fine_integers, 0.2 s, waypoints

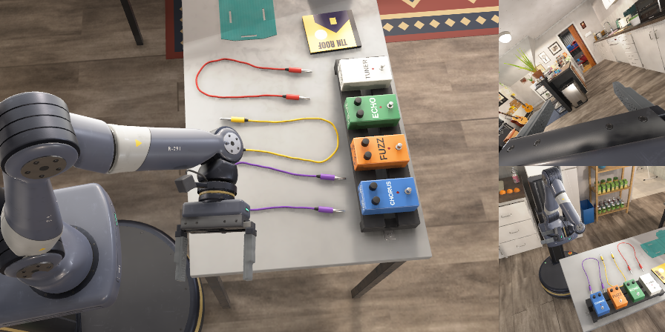R 400 -139 315, -21 -98 -7, -93 22 -29, 110. Base. Camera 447 -308 1162, 5 38 -92, 98 -18 -2
39953,-13931,31465,9148,-15477,12370,11000,0,0,0

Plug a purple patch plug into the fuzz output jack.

41686,-11916,30853,10435,-15224,12992,7000,7,-6,1
